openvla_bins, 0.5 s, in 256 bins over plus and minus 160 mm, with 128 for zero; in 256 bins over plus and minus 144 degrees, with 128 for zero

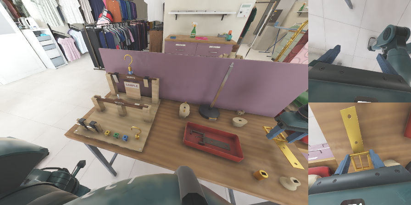R 516 145 421, 0 76 65, -97 -15 17, 58. L -310 416 456, 0 76 64, 97 17 -20, 110. Base. Camera 1220, 0 -76 -65

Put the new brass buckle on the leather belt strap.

91 101 86 128 119 120 92 128 128 128 128 128 128 255 128 128 128
